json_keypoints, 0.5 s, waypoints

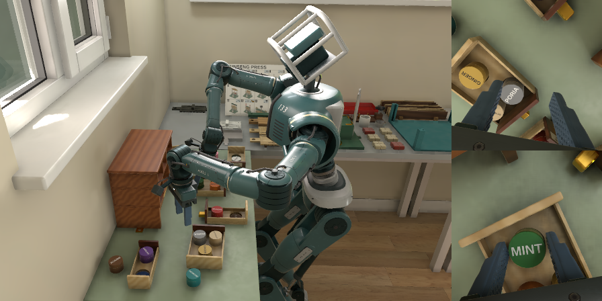R 425 11 44, 28 -6 -96, -21 -98 0, 45. L 439 341 121, -1 0 -100, 51 -86 0, 56. Base. Camera 291 1267 851, 2 -88 -47, -100 -3 1
{"right": {"points": [391.7, 17.7, 159.0, 432.2, 43.0, 44.2, 418.5, -21.0, 43.9]}, "left": {"points": [440.1, 340.8, 241.3, 458.9, 307.9, 121.2, 420.0, 373.6, 121.4]}, "base": [0.0, 0.0, 0.000]}

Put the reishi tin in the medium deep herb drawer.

{"right": {"points": [387.5, -5.9, 200.6, 424.8, 17.5, 84.3, 405.5, -45.1, 83.9]}}
